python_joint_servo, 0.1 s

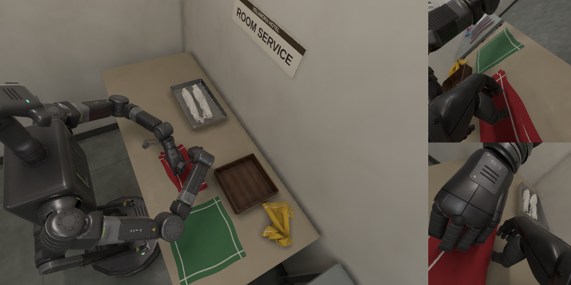R joints 57 16 -53 72 76 -72 -46, 518 0 859, 0 2 -100, 8 100 2, 38, tips 15 21 124, 21 73 125, 4 73 125, -13 74 122, -28 75 109. L joints 56 30 -69 101 76 -62 -25, 410 -2 856, 0 -2 -100, -8 100 -2, 38, tips 15 -20 124, 21 -73 126, 4 -73 126, -12 -74 122, -28 -75 110. Torso joints 308. Base. Camera 292 -521 1875, 31 47 -82, 89 -45 8
right.servo_j([0.987, 0.274, -0.932, 1.256, 1.328, -1.261, -0.798])
right.gripper.move(0.038)
right.move_thumb(0.015, 0.021, 0.124)
right.move_index(0.021, 0.073, 0.125)
right.move_middle(0.004, 0.073, 0.125)
right.move_ring(-0.013, 0.074, 0.122)
right.move_little(-0.028, 0.075, 0.109)
left.servo_j([0.980, 0.517, -1.197, 1.754, 1.318, -1.074, -0.439])
left.gripper.move(0.038)
left.move_thumb(0.015, -0.020, 0.124)
left.move_index(0.021, -0.073, 0.126)
left.move_middle(0.004, -0.073, 0.126)
left.move_ring(-0.012, -0.074, 0.122)
left.move_little(-0.028, -0.075, 0.110)
torso.move(0.308)
base.move(0.000, 0.000, 0.000)

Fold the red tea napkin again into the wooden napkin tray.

right.servo_j([0.968, 0.261, -0.939, 1.227, 1.327, -1.245, -0.838])
left.servo_j([0.954, 0.517, -1.206, 1.738, 1.297, -1.048, -0.444])
left.move_thumb(0.015, -0.021, 0.124)
left.move_middle(0.004, -0.074, 0.126)
